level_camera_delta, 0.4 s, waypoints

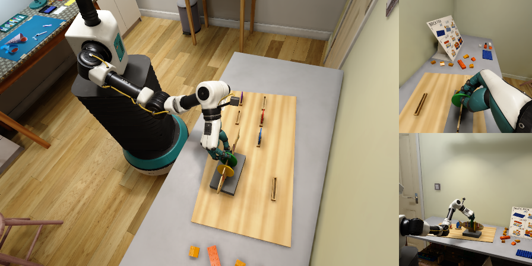R 3 677 331, 44 86 -26, -52 1 -85, 0, tips 13 38 124, 24 50 125, 4 53 124, -10 43 56, -22 42 51. Base. Camera 864, -12 84 53, 99 14 0

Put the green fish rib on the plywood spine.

R500508500500500500500t504525488i495486493m501490494r500500500l500500500 B500500500
